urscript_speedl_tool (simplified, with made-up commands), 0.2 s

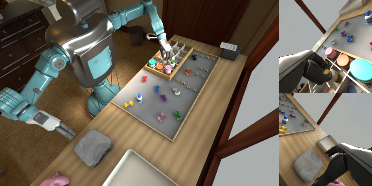R -376 551 218, 0 100 0, 90 0 -44, 96, tips 15 -12 123, 21 106 124, 4 106 125. L 140 660 791, 0 100 0, -63 0 77, 12, tips 15 -33 124, 22 -60 125, 4 -60 125. Base. Camera 763, -5 81 59, 100 7 0

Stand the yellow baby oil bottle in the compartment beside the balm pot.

right: speedl(in_tool([0.000, 0.000, 0.000, 0.00, 0.00, 0.00]), a=5)
right: rq_move(0)
right: set_thumb([0.000, 0.000, 0.000])
right: set_index([0.000, 0.000, 0.000])
right: set_middle([0.000, 0.000, 0.000])
left: speedl(in_tool([0.001, 0.001, 0.003, 0.00, 0.00, 0.00]), a=5)
left: rq_move(255)
left: set_thumb([0.000, 0.000, 0.000])
left: set_index([0.000, 0.000, 0.000])
left: set_middle([0.000, 0.000, 0.000])
set_base([0.000, 0.000, 0.00])
